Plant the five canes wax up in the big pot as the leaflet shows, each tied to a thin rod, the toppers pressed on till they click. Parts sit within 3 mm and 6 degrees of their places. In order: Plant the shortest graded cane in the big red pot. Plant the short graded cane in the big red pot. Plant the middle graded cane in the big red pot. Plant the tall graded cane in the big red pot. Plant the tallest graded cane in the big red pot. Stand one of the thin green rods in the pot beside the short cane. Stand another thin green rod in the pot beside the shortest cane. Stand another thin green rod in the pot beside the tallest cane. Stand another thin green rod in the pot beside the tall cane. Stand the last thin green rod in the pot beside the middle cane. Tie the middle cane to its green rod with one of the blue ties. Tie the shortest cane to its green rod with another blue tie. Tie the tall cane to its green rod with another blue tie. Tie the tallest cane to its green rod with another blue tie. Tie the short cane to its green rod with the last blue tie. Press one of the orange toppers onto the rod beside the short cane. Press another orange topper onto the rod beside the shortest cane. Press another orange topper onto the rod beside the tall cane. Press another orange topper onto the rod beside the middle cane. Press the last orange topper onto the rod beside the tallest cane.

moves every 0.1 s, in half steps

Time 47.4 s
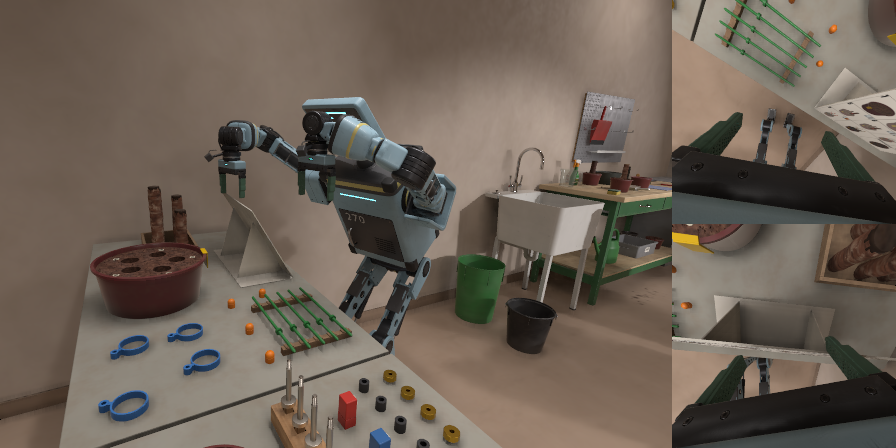C515 R403570595499600499425500566110e422520669 L485557528501600500425500566110e553529503

hold
R500494500 L500494500
R500482500e508474499 L500482500e491504497
R500466500e513452500 L501466502e485500499
R500452500498500501500e515442501 L501454502498500501500e486486502
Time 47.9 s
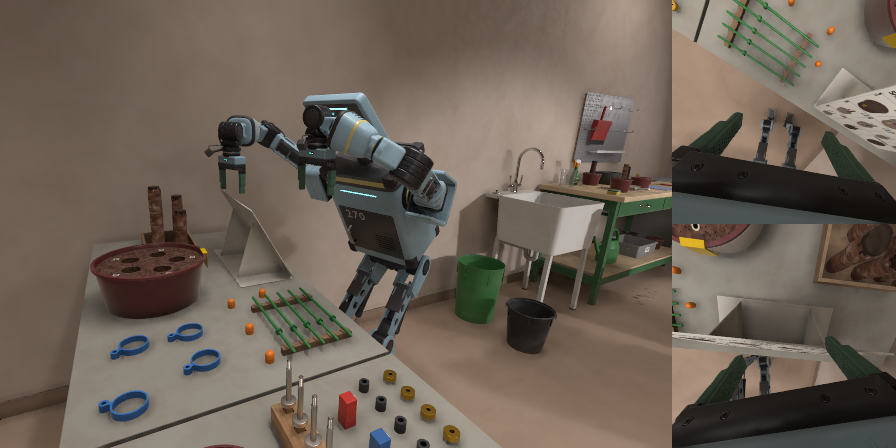C515 R403564595499600499425500566110e424515669 L485552528500600500425500566110e551529502

R501444502e515442499 L503446501e489474506
R501444502e513444500 L502446499e494464508
R502454499e510450499 L500454500e500460506
R500458500e508452498 L500458500e502458508
R500460500e508452499 L500458500e504458507
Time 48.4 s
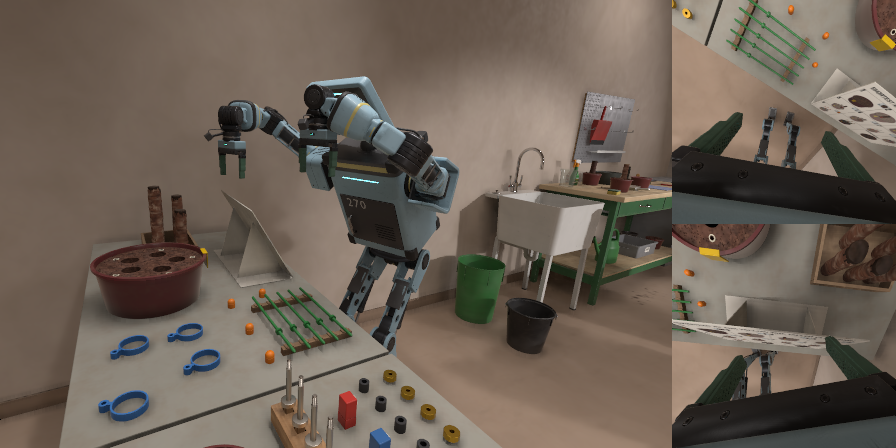C515 R404552595499600499425500566110e427500669 L486539528500600499425501566110e550519504

R500458500e508450499 L500458500e502458508
R500458500e510448497 L500458500e502458508
R500462500e510450497 L498462501e505460509
R499476498e505458496 L497476499e506468506
R497494499502500499500e500472494 L497494497502500499500e505484503
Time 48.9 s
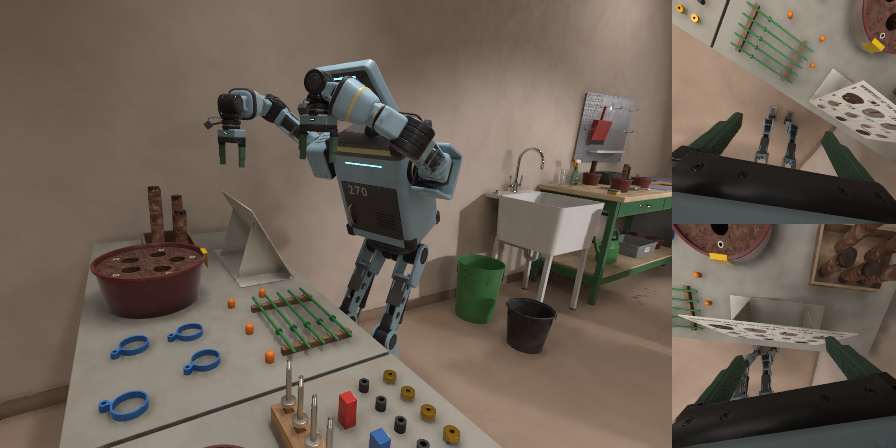C515 R404541595499600499425500566110e429487668 L485529528500600499425501566110e551509507

R497504499
hold
hold
hold
R499500511496496499500
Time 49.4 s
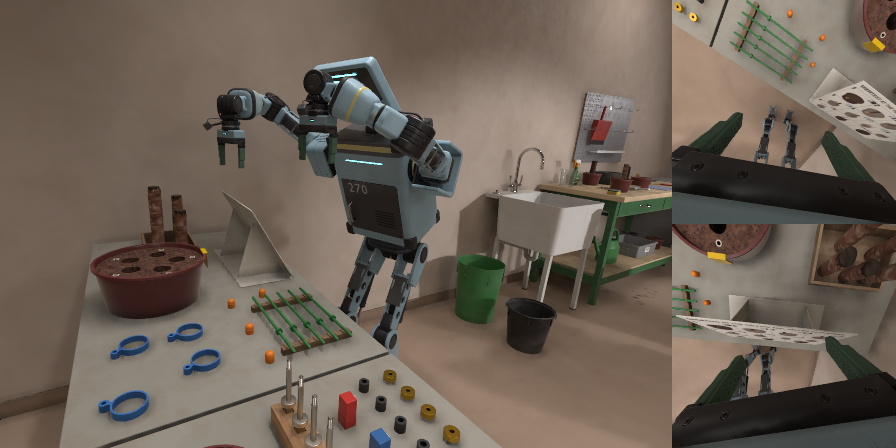C515 R403542595499600499425500566110e428486667 L485530528500600500425500566110e551508507

R495506523491490497500 L500500500
R491514539486482496500
R491518549480476496500
R491520551478474497500
R493520549477474499500
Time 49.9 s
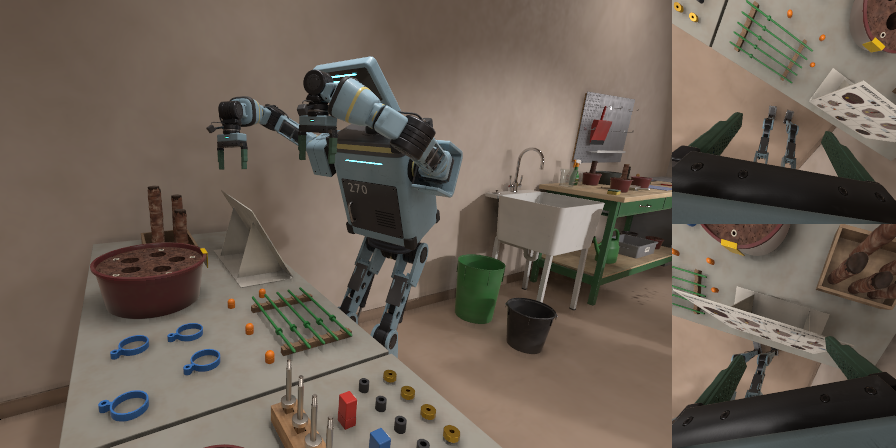C515 R401546605503599486415510551110e426496685 L485530528500600500425500566110e551508507

R496522546475476502500
R500524544474476504500
R501524542475478506500
R502522539473480509500
R503522537474482511500
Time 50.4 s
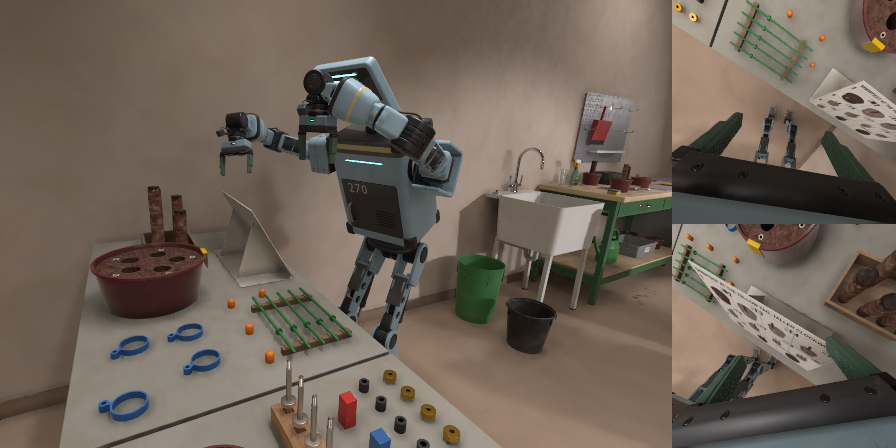C515 R401553616504593463405515529110e427523705 L485530528500600500425500566110e551508507

R505524534473482513500
R504526532473484515500
R506526532474488517500
R507522529476492518500
R508520525480494517500
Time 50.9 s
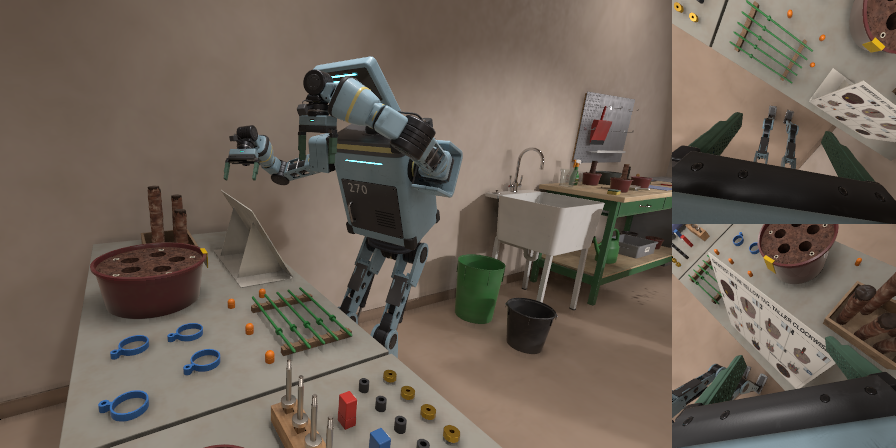C515 R403559625497581442401505513110e435562710 L485530528500600500425500566110e551508507

R506516519487496511500
R504512513492498507500
R502506506495498504500
hold
R500500500500500500500
hold
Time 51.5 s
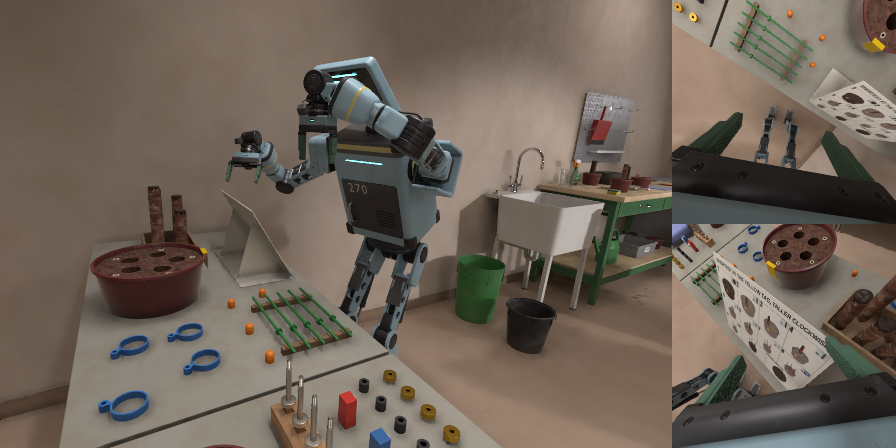C515 R404562628493576436401500511110e441572709 L485530528500600500425500566110e551508507

R501496502 L501502497500498500496
R506482506492500501500 L505510482498496501500e515496495
R515462514484500501500 L508520460495490504491e536490486
R527438525473500502500 L512532433492484507500e553486481
R533416531468500504500 L517540415489480510492e567484478
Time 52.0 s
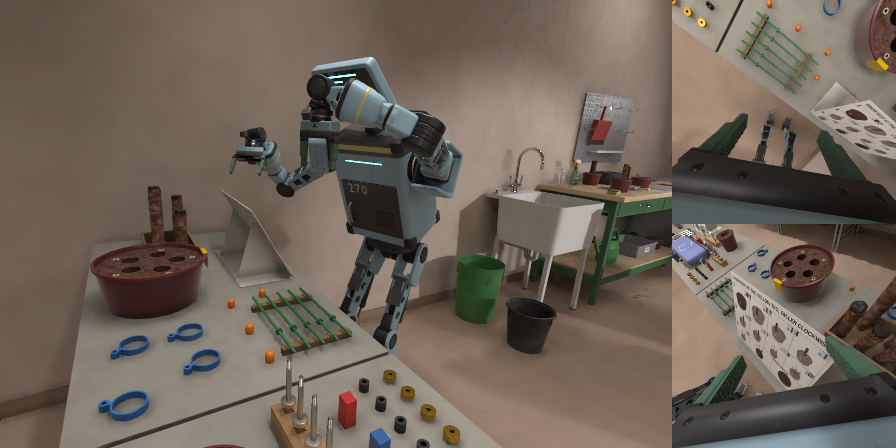C515 R408551632491566425401500511110e443576708 L487535517497600495419501559090e558507504

R536410534463500503500 L521552403489478510500e562500476
R537412536463500503500 L520552401489476510491e555516476
R533416536463498503500 L518552400488476508500
R529424533467498502500 L519548403486478509493
R523442524475500502500 L519548410485478507500
